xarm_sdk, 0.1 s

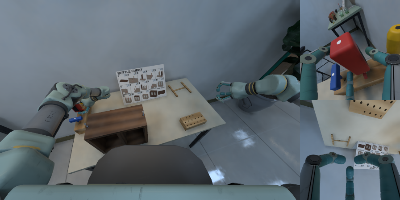R 539 -420 290, 55 35 -76, -15 94 32, 22, tips 0 -19 132, 16 9 132, -16 9 133. L 526 525 168, -26 90 -36, 96 28 2, 81, tips 0 48 147, 42 -24 147, -42 -24 147. Base. Head 0 49. Camera 104 -1 730, 66 0 -76, 0 -100 0
right.set_servo_cartesian([538.9, -419.5, 290.2, 157.0, 34.6, 175.5])
right.set_gripper_position(129)
right.move_thumb(0.0, -19.0, 132.1)
right.move_index(16.2, 9.5, 132.3)
right.move_middle(-16.3, 9.1, 132.6)
left.set_servo_cartesian([525.9, 524.5, 168.1, 177.1, -69.1, 109.2])
left.set_gripper_position(482)
left.move_thumb(0.0, 48.3, 146.6)
left.move_index(42.0, -23.9, 146.5)
left.move_middle(-41.9, -24.1, 146.6)
base.move(0.0, 0.0, 0.0)
head.move(0.1, 48.8)

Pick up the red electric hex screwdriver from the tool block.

right.set_servo_cartesian([539.0, -419.4, 290.2, 157.1, 34.5, 175.5])
right.move_thumb(0.0, -18.5, 131.8)
right.move_index(16.5, 9.6, 132.4)
right.move_middle(-16.5, 9.1, 132.7)
left.set_gripper_position(358)
left.move_thumb(0.0, 36.3, 146.5)
left.move_index(31.5, -17.8, 146.5)
left.move_middle(-31.8, -18.0, 146.6)
base.move(0.1, -0.1, 0.0)
